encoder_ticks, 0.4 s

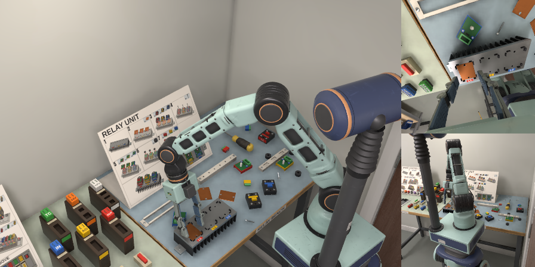R joints -40 34 3 100 12 64 29, 307 325 89, -36 -4 -93, 11 -99 0, 56. Torso joints 366. Base. Camera -496 985 1382, 58 -49 -65, -62 -78 4
1596,2436,2078,3186,2183,2771,2377,56,366,0,0,2048

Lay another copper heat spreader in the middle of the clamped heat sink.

1595,2436,2078,3183,2182,2776,2378,56,366,0,0,2048
